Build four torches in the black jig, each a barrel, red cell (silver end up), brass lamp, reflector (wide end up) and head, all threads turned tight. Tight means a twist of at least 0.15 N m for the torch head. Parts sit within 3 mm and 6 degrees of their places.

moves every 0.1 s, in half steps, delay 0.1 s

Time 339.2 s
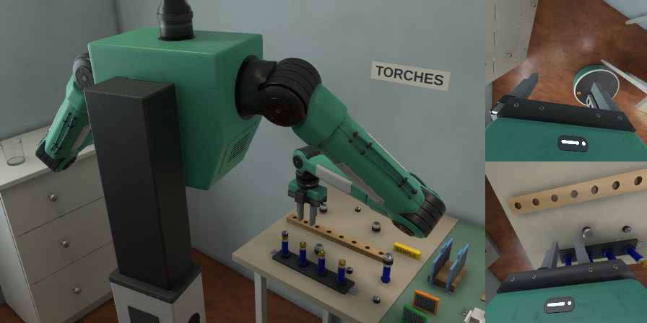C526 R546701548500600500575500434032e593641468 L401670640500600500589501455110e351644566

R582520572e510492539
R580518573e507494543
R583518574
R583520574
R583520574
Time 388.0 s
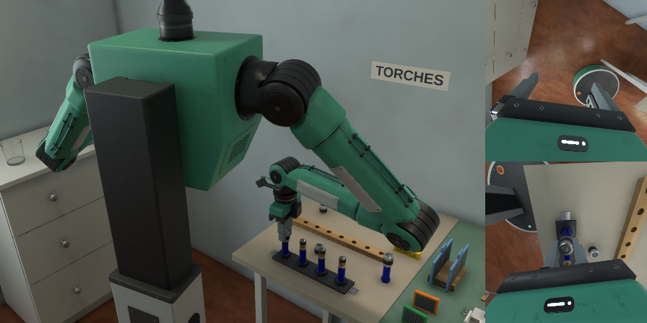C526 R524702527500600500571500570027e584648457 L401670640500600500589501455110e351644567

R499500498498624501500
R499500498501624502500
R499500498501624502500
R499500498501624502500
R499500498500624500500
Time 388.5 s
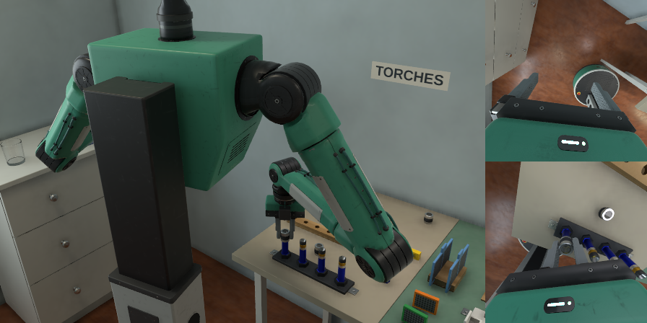C526 R524702527500600500594500466027e565658445 L401670640500600500589500455110e351644567

R499500498500624500500
R499500498501624502500
R499500498501624502500
R499500498500624500500
R499500498500624500500e361514495
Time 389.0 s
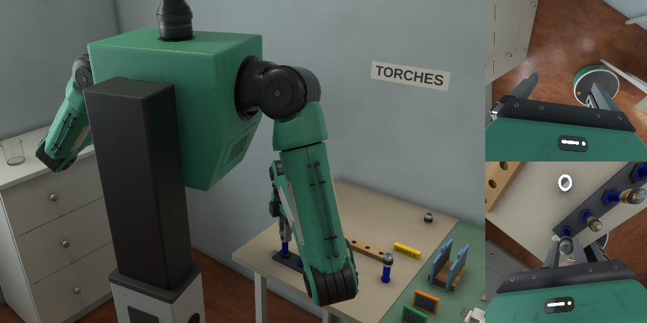C526 R524702527500600500521500402027e540664437 L401670640500600500589500455110e351644567

R499500498501622502500
R499500498501624502500
R499500498501624502500e353490527
R499500498498616501500
R499500498498572501500
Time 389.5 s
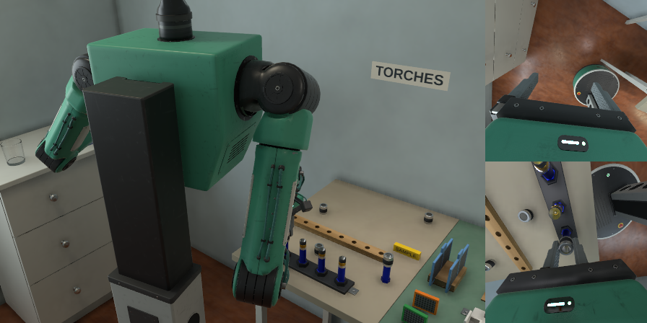C526 R524702527500600500416500446027e495664440 L401670640500600500589500455110e351644567

R499500498500528500500
hold
hold
R500500500
R501498497500500500500
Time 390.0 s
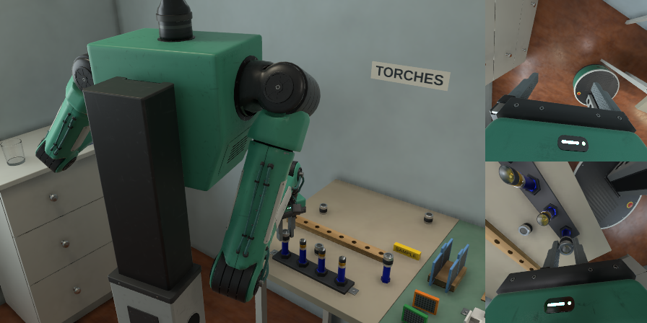C526 R524702527500600501409501458027e490663441 L401670640500600500589501455110e351644567

hold
hold
hold
R500500500497448499510
R499500503497398499508e619522479
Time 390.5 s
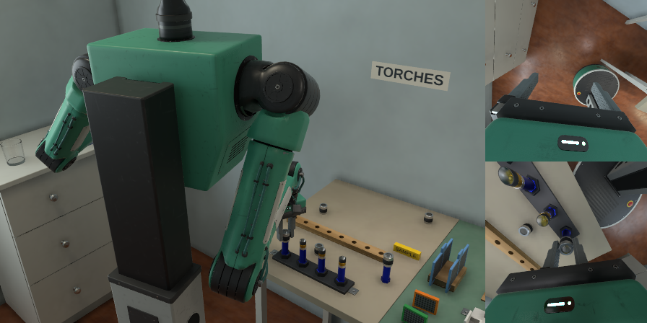C526 R523702527500600501415501448035e494664440 L401670640500600500589500455110e351644567

R501500502498378501500
R503498501500376500500e651512487
R501498502501376502500
R498498501501376502500e647494504
R498498501501378502500
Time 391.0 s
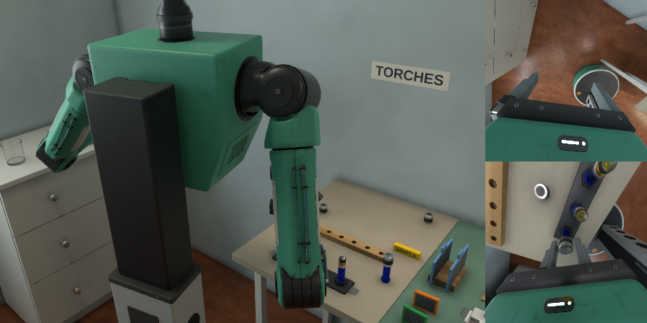C526 R524702527500600500507500400035e531666437 L401670640500600500589500455110e351644567

R500498500500378500500
R499498498500378500500
R499498498501378502500
R499498498501378502500
R501498497500378500500
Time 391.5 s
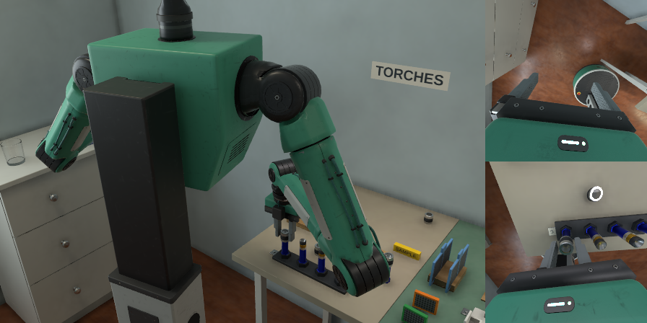C526 R524702527500600500592500461035e562659444 L401670640500600500589501455110e351644567

R501498497500380500500
R502498499500380500500
R499500498500380500500
R499500498498380501500
R499498498498378501500
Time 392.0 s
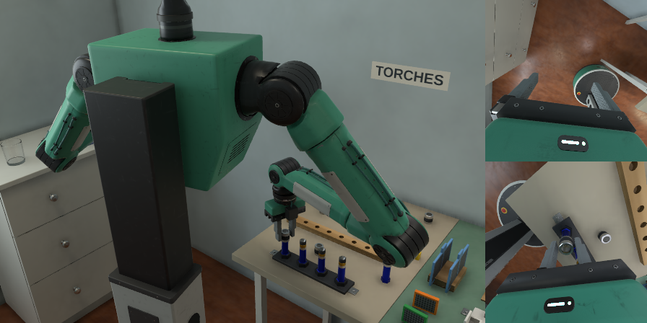C526 R524702527501600500577500564035e582649456 L401670640500600500589501455110e351644567

R501498497501380502500
R499498498501380502500
R501498497500380500500
R501498497500380500500
R499500498500396500486
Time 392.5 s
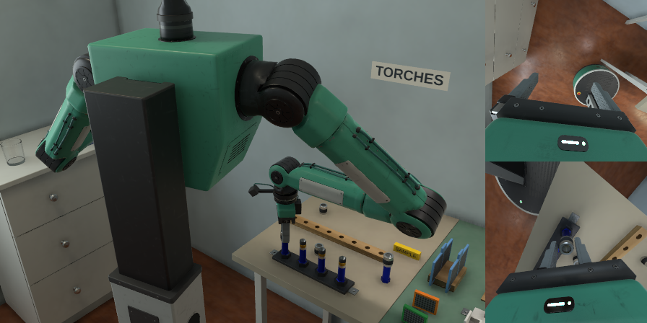C526 R524702527500600500479500598035e594640467 L401670640500600500589501455110e351644567

R499500498500478500500
R501498497500566500500
R499498498501614502500
R499500498500622500500
R499500498500622500500
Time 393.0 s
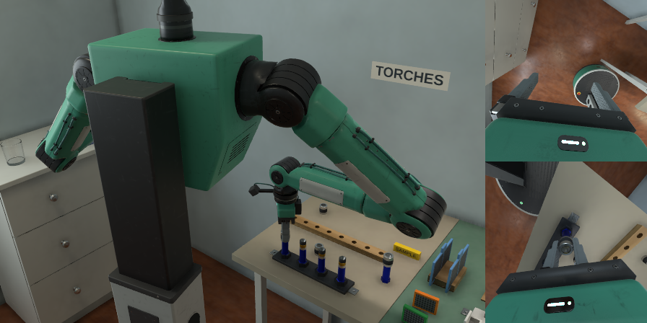C526 R524702527500600500513500599026e592642465 L401670640500600500589501455110e351644567

R499500498500622500500
R501500497500624500500
R501500497500624500500
R501500497501624502500
R501500497500622500500
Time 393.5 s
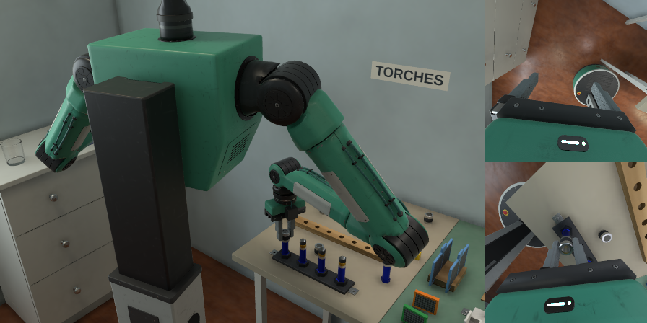C526 R524702527500600500598500521026e575653450 L401670640500600500589500455110e351644567

R499500498500622500500
R499500498500622500500
R499498498500622500500
R501498497501614502500
R501500497501574502500
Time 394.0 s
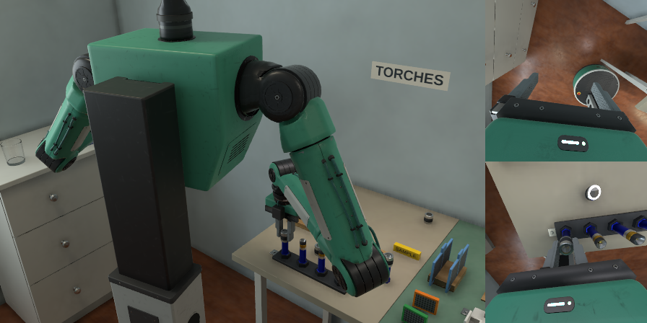C526 R524702527500600500571500430026e556661442 L401670640500600500589500455110e351644567

hold
hold
hold
R499498498500518500500
R499498498500536500500
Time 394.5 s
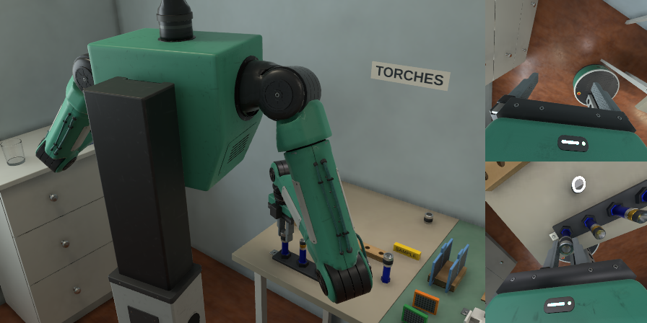C526 R524702527500600500550500414026e546663438 L401670640500600500589501455110e351644567

R499498498500544500500e459508495
R499498498500544500500
R501498497500544500500
R501500497500500500500
hold
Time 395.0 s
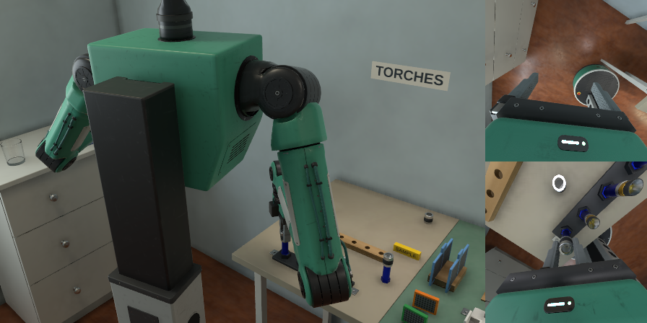C526 R524702527500600500520500402027e537665437 L401670640500600500589500455110e351644567

hold
hold
hold
R499500498500504500500
R501500497500526500500
R501500497500546500500
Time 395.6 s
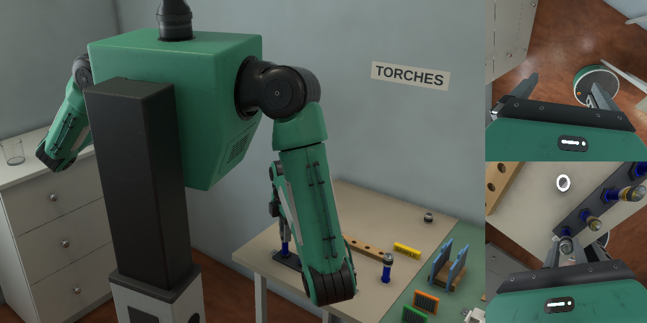C526 R524702527500600500526500403026e537665437 L401670640500600500589500455110e351644567

R501500497500538500500
hold
hold
hold
R501500497502502499515
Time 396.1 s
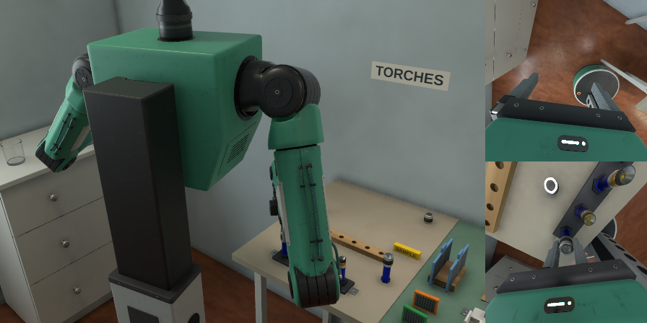C526 R524702527500600500506500400026e531666437 L401670640500600500589500455110e351644567

hold
hold
hold
R499488498
R499470498
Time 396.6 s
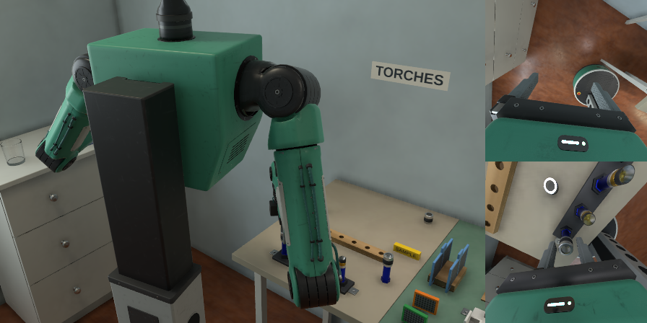C526 R524701527501600500505500400041e531666437 L401670640500600500589500455110e351644567

R505460507500492500500e518506523
R514462518500478500500
R530476540500460500500
R545496566500448500500
R555512585498440501500
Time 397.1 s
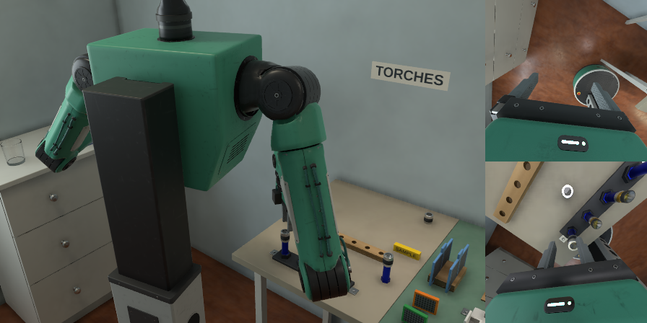C526 R528694534501600500525500403041e538667444 L401670640500600500589500455110e351644567

R557518591500438500500
R557520591501438502500
R559520588501438502500
R559520588500438500500
R559520590502438499500
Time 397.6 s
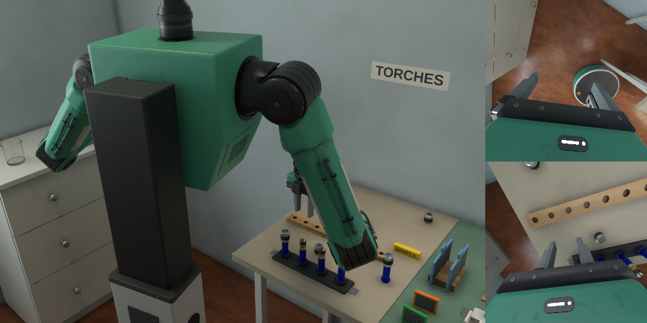C526 R542700558500600499573500432041e558665467 L401670640500600500589501455110e351644567

R557522591503438501500
R557522589503438501500
R555522585502438499500
R552522578502438499500
R541520563502442499500
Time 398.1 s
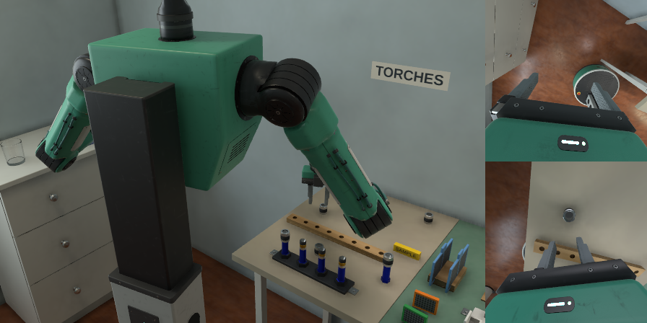C526 R559707583500600500599500487041e573655492 L401670640500600500589501455110e351644567

R528518540502452499500
R512516519500468500500
R504510505
R500504500
R499502498502500499500
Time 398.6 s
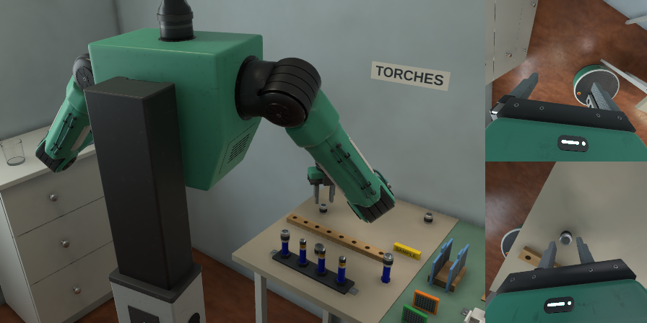C526 R563710589500600499599500512041e575652497 L401670640500600500589501455110e351644566

hold
hold
R501498497
R501508497
R501526497501500502500
R501536497
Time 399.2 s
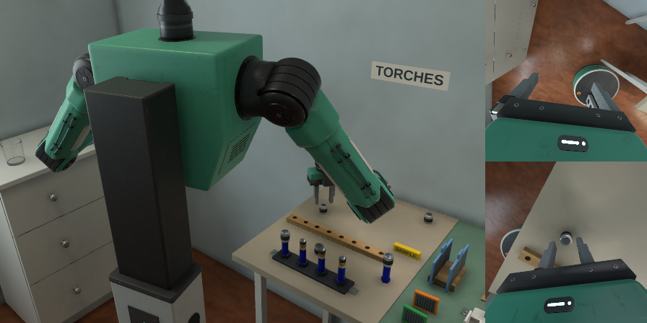C526 R563711590500600500599500512041e575652497 L401670640500600500589501455110e351644566

R501534497
R501524497500500500480
R501512497
hold
hold
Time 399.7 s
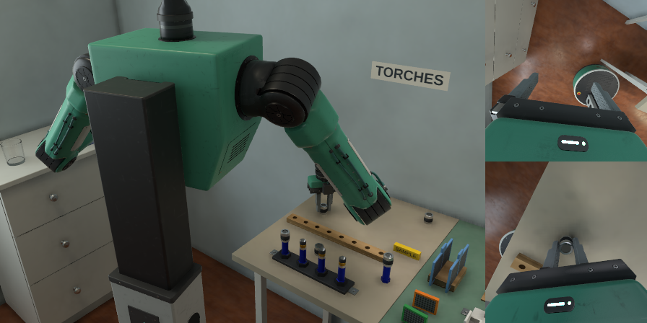C526 R563719589499600500599501512027e573654497 L401670640500600500589500455110e351644566

R498494494502486499500
R496482491502464499500
R493468473500436500500
R483460449500414500500
R475460426500402500500
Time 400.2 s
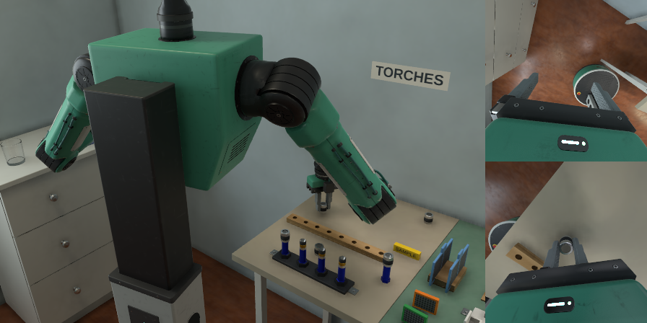C526 R561715586500600500590500543026e579650493 L401670640500600500589500455110e351644566

R471464415500398500500
R469466411498398501500
R467468412498398501500
R467468412498398501500
R467470412500398500500
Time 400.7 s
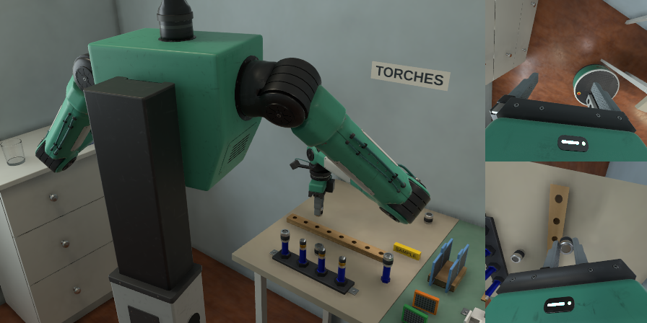C526 R553706564500600500520500598026e593640479 L401670640500600500589501455110e351644567

R469472411500398500500
R469472409500398500500
R467472410498398501500
R467472412498398501500
R469472411500398500500
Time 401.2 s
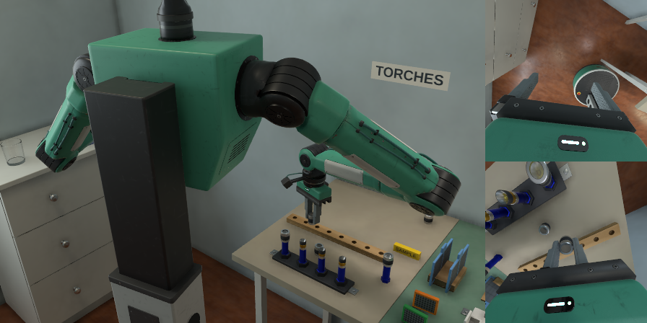C526 R545698541500600500434500575026e603628469 L401670640500600500589501455110e351644567

R469472411500396500500
R470476417500398500500
R470482424498398501500
R477490440498406501500
R486498462500422500500
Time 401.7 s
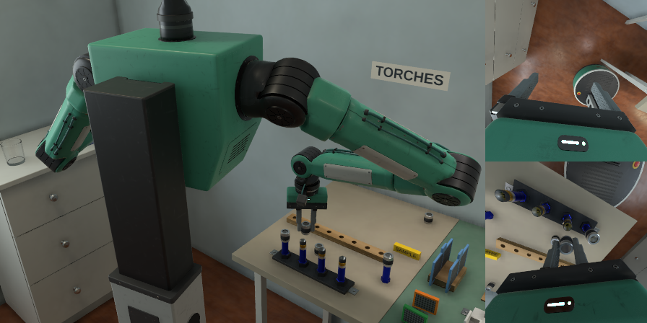C526 R538693522500600500400500500026e608620464 L401670640500600500589501455110e351644567

R494506481500448500500
R499508492500476500500
hold
hold
R499500498
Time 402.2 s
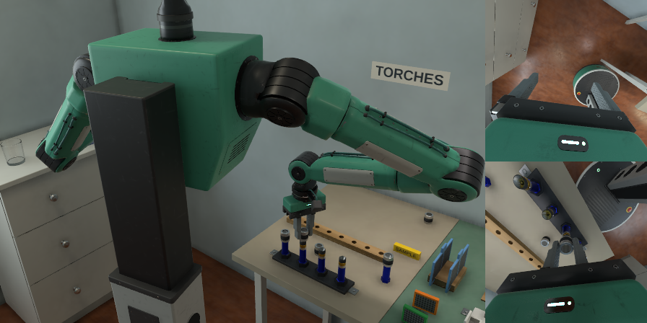C526 R536693517500600500408500461026e609618464 L401670640500600500589501455110e351644567

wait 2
R499500498
R500504500
R498506501
R499504498
R499504498
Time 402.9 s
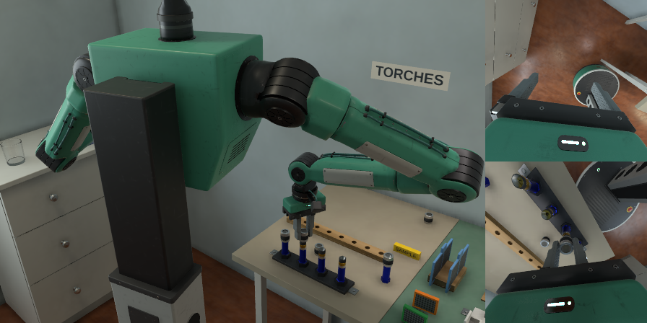C526 R536695517500600500408500461026e609619464 L401670640500600500589501455110e351644567

R499508498
R499510498
R499510498
R499510498
R499510498
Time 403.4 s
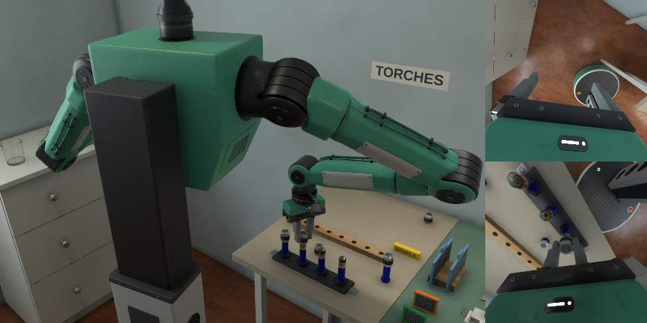C526 R536697517500600500408500461026e608620464 L401670640500600500589501455110e351644567

R501508497
R501508497
R501506497
R499506498
R499506498
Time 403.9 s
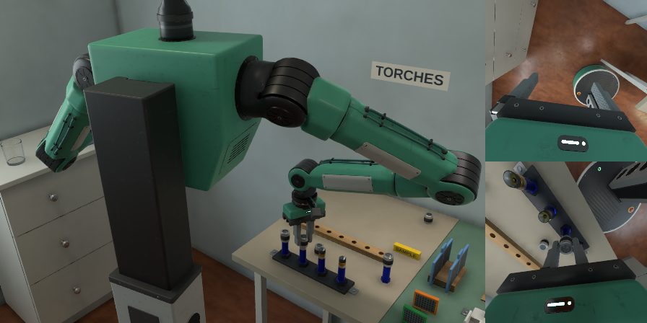C526 R536699517500600500408500461026e608620464 L401670640500600500589501455110e351644567

R499506498
R499506498
R499498498
hold
hold
hold
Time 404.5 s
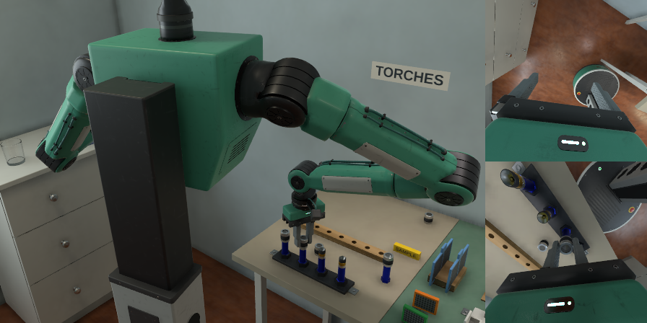C526 R536700517500600500408500461026e608621464 L401670640500600500589501455110e351644567

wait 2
R499500498500508500500
R499500498500548500500
R499500498500594500500
R501500497501618502500
R501500497501622502500
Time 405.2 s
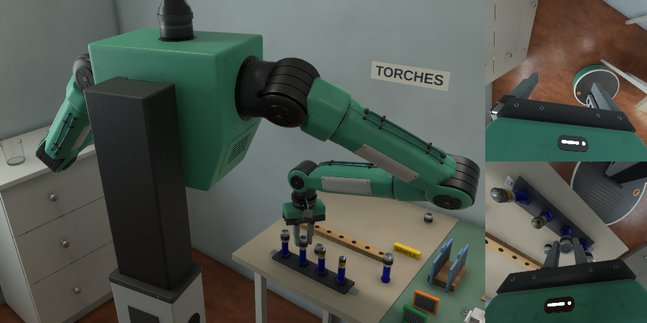C526 R536700517501600500400501505026e606624460 L401670640500600500589501455110e351644567

R499500498500622500500
R499500498500620500500
R499500498500622500500
R499500498500622500500
R499500498500622500500
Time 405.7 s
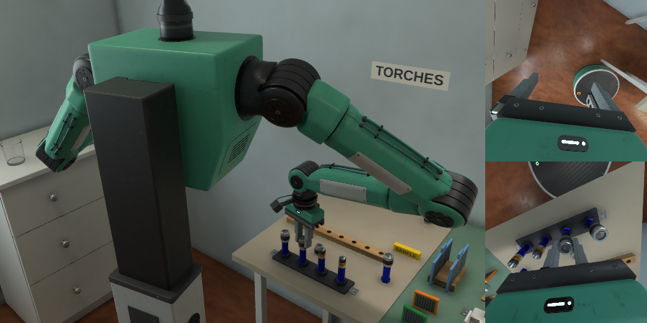C526 R536700517500600500459500591026e600630452 L401670640500600500589501455110e351644567

R499500498500622500500
R499500498500622500500
R499500498500622500500
R499500498500622500500
R499500498500622500500
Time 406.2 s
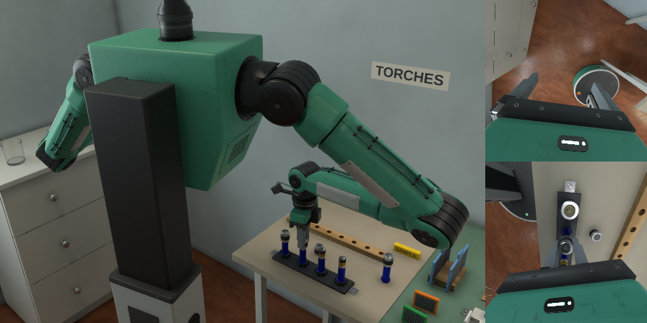C526 R536700517500600499563501578026e592637443 L401670640500600500589501455110e351644567

R499500498500620500500
R499500498500622500500
R499500498500622500500
R499500498500622500500e422542459
R499500498500620500500
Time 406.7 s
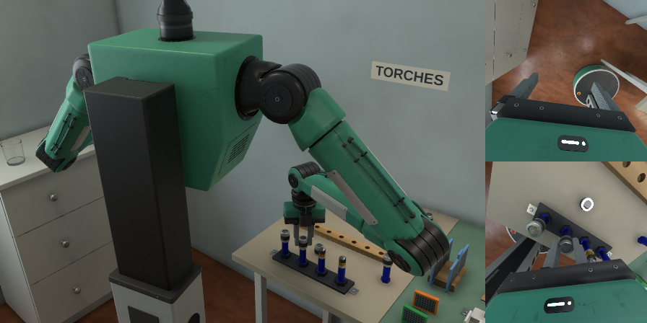C526 R536700517500600500598500480026e576646433 L401670640500600500589501455110e351644567

R499500498500622500500
R499500498500622500500
R499500498500620500500
R497500499500620500500
R499500498500620500500
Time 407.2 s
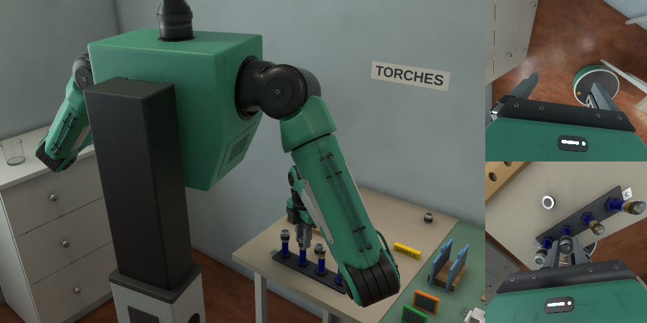C526 R536701517500600500526500404026e547657425 L401670640500600500589501455110e351644567

R499500498500622500500e360530502
R500500500500622500500
R500500500500622500500
R500500500501620502500e353510538
R500500500500620500500
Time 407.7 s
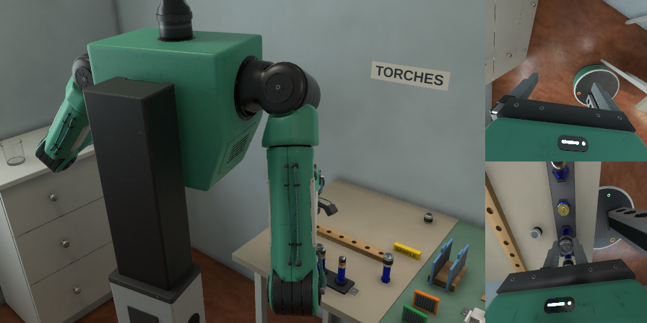C526 R536701517500600500425500433026e508662430 L401670640500600500589500455110e351644567

R500500500500612500500e372496556
R498500501500572500500
hold
R500500500
R500500500501498502500
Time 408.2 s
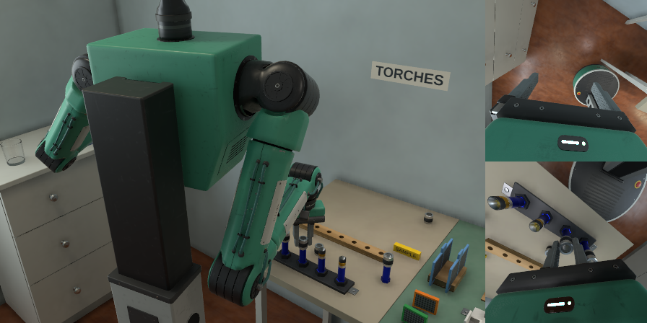C526 R536701517501600499400501493026e490662437 L401670640500600500589500455110e351644567

hold
R499498498500500500500
hold
hold
hold
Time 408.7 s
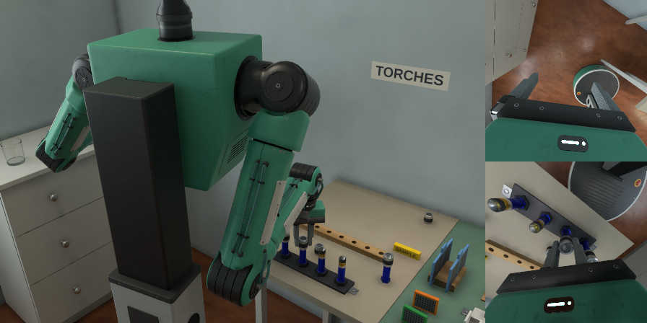C526 R536701517501600500400501494026e490661437 L401670640500600500589500455110e351644567

R501500502500446500510
R499500503500396500508e623512451
R501500502500374500500
R503500501501372502500e659498460
R501498502501372502500
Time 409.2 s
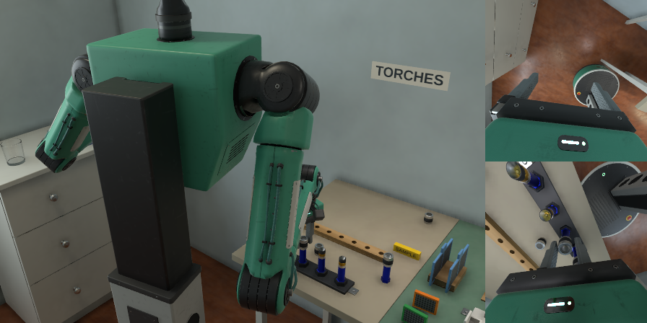C526 R535701517501600500427501432034e517662427 L401670640500600500589501455110e351644567

R500498500501374502500e658480484
R498498501501374502500
R499498498500374500500
R500498500500374500500
R499498498501374502500
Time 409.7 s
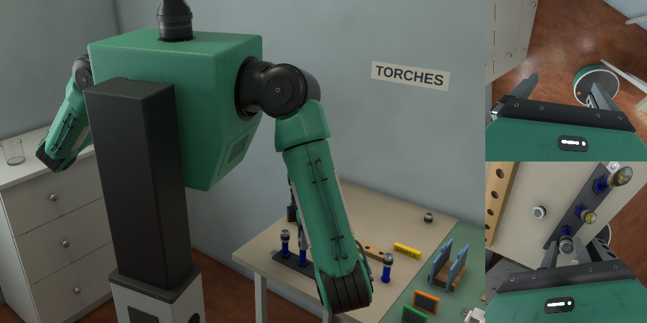C526 R536701517501600500519500402034e548657426 L401670640500600500589500455110e351644567

R499500498501374502500
R501500497501374502500
R501498497500376500500
R501498497500376500500
R499498498500376500500
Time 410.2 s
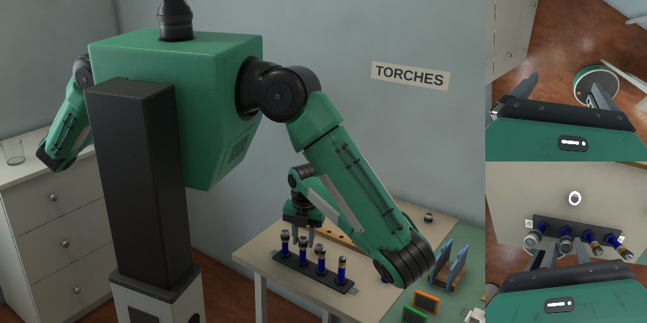C526 R536701517500600500599500486034e580644435 L401670640500600500589501455110e351644567

R499500498500376500500
R499498498500376500500
R501498497500376500500
R502498499500376500500
R499500498500376500500
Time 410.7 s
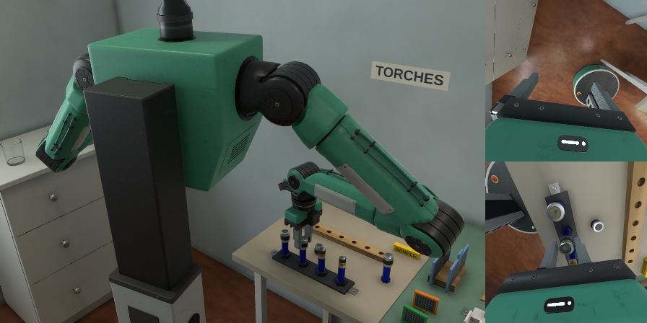C526 R536701517500600500564500577034e592636444 L401670640500600500589501455110e351644567

R499500498500376500500
R499498498500376500500
R501498497500376500500
R499498498500392500486
R499500498500476500500
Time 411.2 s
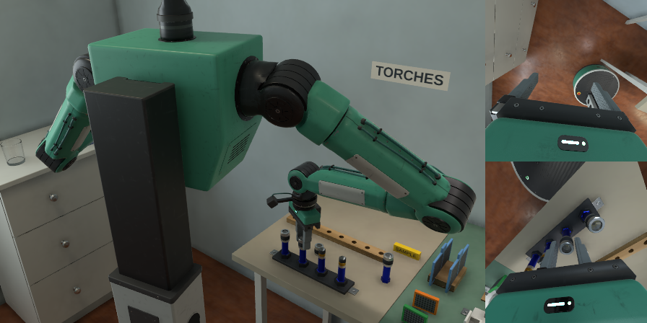C526 R536701517500600500449500586034e602628454 L401670640500600500589501455110e351644567

R499500498500568500500
R499500498500616500500
R499500498500626500500
R499500498501624502500
R499500498501624502500
